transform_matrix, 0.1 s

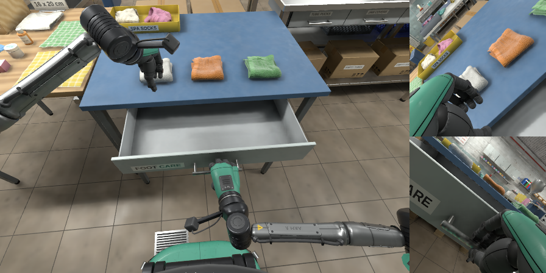R 380 -69 706, 51 2 -86, 86 6 51, 0, tips 17 42 122, 24 56 125, 5 54 125, -13 57 122, -27 56 109. L 582 89 919, 6 -1 -100, -98 16 -6, 37, tips 15 -21 124, 21 -73 125, 4 -73 125, -13 -73 122, -28 -75 109. Base. Head -5 47. Camera 139 -13 1266, 57 -5 -82, -8 -100 1
right matrix: -0.061 0.859 0.508 0.380 0.998 0.058 0.023 -0.069 -0.010 0.508 -0.861 0.706; gripper: 0.000; thumb: 0.017 0.042 0.122; index: 0.024 0.056 0.125; middle: 0.005 0.054 0.125; ring: -0.013 0.057 0.122; little: -0.027 0.056 0.109
left matrix: -0.165 -0.985 0.056 0.582 -0.986 0.165 -0.010 0.089 0.001 -0.057 -0.998 0.919; gripper: 0.037; thumb: 0.015 -0.021 0.124; index: 0.021 -0.073 0.125; middle: 0.004 -0.073 0.125; ring: -0.013 -0.073 0.122; little: -0.028 -0.075 0.109
base: 0.000 0.000 0.000
head: -0.080 0.820

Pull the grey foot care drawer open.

right matrix: -0.070 0.867 0.494 0.359 0.998 0.060 0.037 -0.066 0.002 0.495 -0.869 0.710; thumb: 0.020 0.073 0.105; index: 0.020 0.037 0.116; middle: 0.004 0.047 0.121; ring: -0.012 0.049 0.119; little: -0.027 0.053 0.109
left matrix: -0.165 -0.985 0.059 0.580 -0.986 0.165 -0.010 0.089 0.000 -0.060 -0.998 0.920; thumb: 0.015 -0.021 0.125
